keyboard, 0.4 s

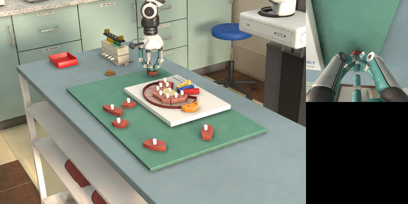R -33 702 1879, 0 100 0, 29 0 96, 8, tips 0 -12 146, 12 -4 145, 7 10 146, -7 10 146, -11 -3 145. Base. Camera 1586, -2 42 91, 100 4 0

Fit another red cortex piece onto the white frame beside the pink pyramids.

> d2 r47 s11 q5 x8
